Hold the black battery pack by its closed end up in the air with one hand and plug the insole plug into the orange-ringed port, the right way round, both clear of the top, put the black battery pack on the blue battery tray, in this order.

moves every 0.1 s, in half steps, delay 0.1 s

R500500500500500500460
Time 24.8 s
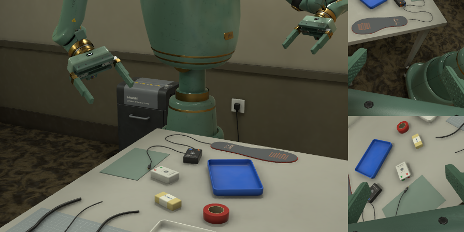C518 R462582553558559444423519440110e454483567 L601571645435562456444500583110e626538740

R509506504502506502460
R526518511505512505463
R545530519509520506500
R560540526511528508500
R565546531514530511500
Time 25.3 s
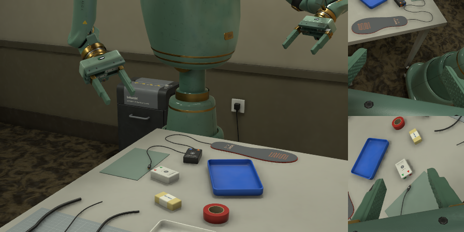C518 R471588557547565440414519453062e454484567 L601571645435562456444500583110e626539740

R567546533516530511500
R566546535514532511500
R569544534515532509500
R569544534515530509500
R567546533514530511500
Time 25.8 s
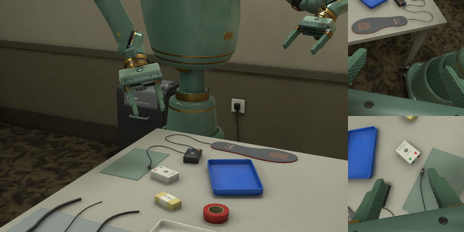C518 R489600565523576439403514482062e447499571 L601571645435562456444500583110e626539740

R567546533514530511500
R566544535514530511500
R568544536514532511500
R568544536514532511500
R561540532513528509500
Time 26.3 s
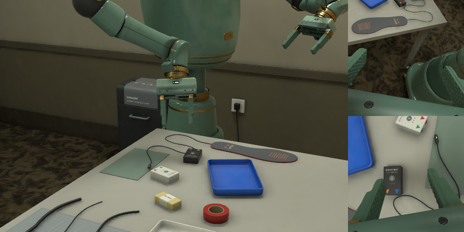C518 R509614575495585447401504515062e448533583 L601571645435562456444500583110e626539740

R550532528511522506500
R531520518507514505500
R513508509
hold
hold
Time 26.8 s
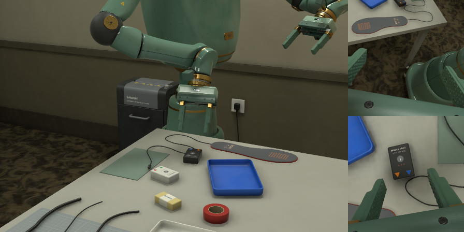C518 R514617578488587451403499523062e454546589 L601571645435562456444500583110e626538740

hold
R500504498
R502522488
R506542481500502498500
R506554479
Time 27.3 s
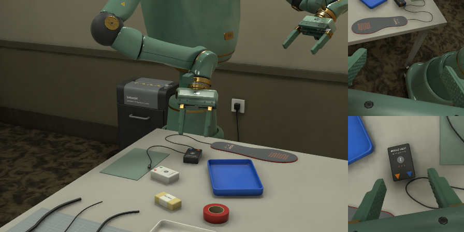C518 R515622575488587451403500524062e456547589 L601571645435562456444500583110e626539740

R503556482
R500542488
R499524494
R498510498
hold
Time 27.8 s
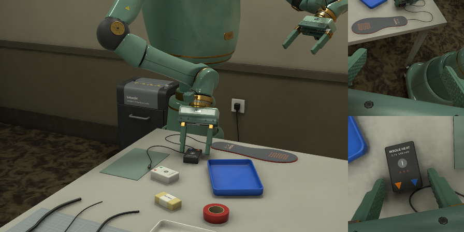C518 R515632572488587452403500524062e459550590 L601571645435562456444500583110e626539740

hold
hold
R500500500500500500460 L500498502500500500462
R500500500500500500460
R500500500500500500460
R500498500500500500490
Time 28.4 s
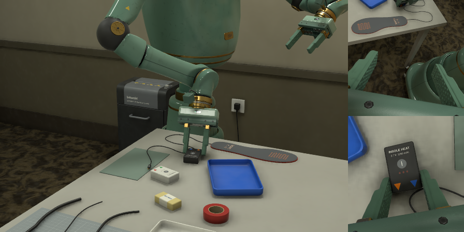C518 R515632572488587452403500524042e459550590 L601571645435562456444500583072e626538740

R500498500500500500490 Le506492499
R500498500500500500490 L498500500e514478501
Le520466502
Le522462500
R500496502 L496500497e517470497
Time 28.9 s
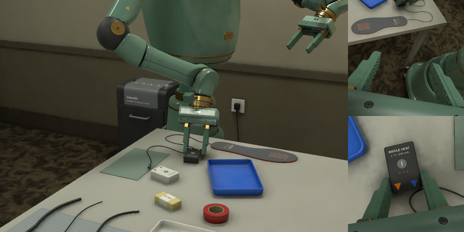C518 R515632572488587452403500524042e459550590 L600571645435562456444500583072e630532740

R500484502 L488506489498502498500e506488489
R500468500498496500500 L477510481497502495500
R502454502498486502500 L467514473497504493500
R503454505497476504500 L459516470495504493500
R506470503495470505500 L457518467495504493500
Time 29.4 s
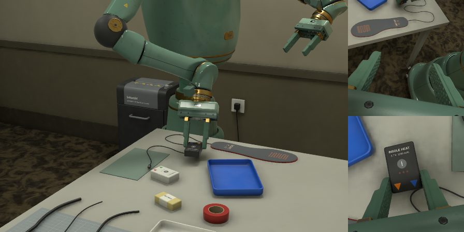C518 R516624573491586450401500517042e456545587 L595574640436563457446503584072e629533735

R507486503495466505500 L457520467495504493500
R509490506495464505500 L460518466496504491500
R507490505495462505500 L459518468496504491500
R507492505495462503500 L459518468495504493500
R507492505495464503500 L457518467495504493500
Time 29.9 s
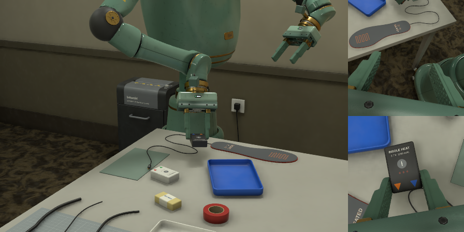C518 R518621574504584445401495485042e454541584 L584579631438566457451511586072e626537725

R509490508495464505500 L459518468496504491500
R509490508495464505500 L459518468496504491500
R507490507493462503500 L460516466495504493500
R507492507495462503500 L459518468495504493500
R509492508495464505500 L459518468495504493500
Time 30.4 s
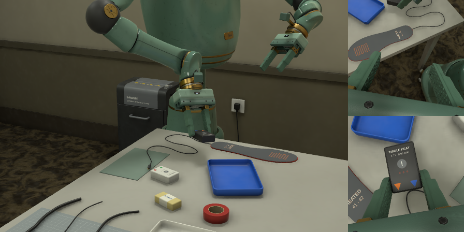C518 R520618576520581445413489453042e453535580 L573584622441568457455517588072e621541715

R509492508495464505500 L457518467495504493500
R507490507495464505500 L459518468496504491500
R506490509495464503500 L459518468496504491500
R508490510495464503500 L460516466495504493500
R508492510495462505500 L459518468495504493500
